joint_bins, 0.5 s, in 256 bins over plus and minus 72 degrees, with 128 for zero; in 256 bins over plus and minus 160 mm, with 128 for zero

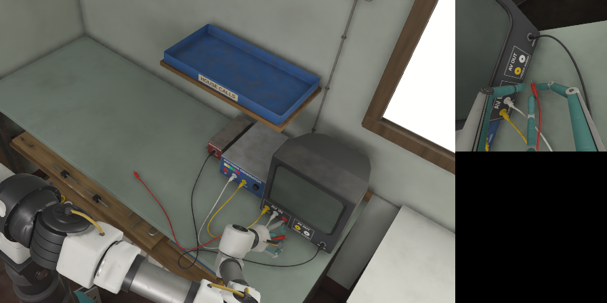R joints 62 77 -109 107 -5 -41 -71, 588 -481 36, 71 -20 -67, -65 18 -74, 25, tips 0 -19 200, 16 10 200, -16 10 200. Torso joints 393. Base. Camera -183 -690 1283, 58 34 -74, 57 -81 8

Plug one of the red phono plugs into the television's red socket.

124 123 129 119 125 132 132 36 128 128 128 128 128 128 128 128 128 128 128 128 128
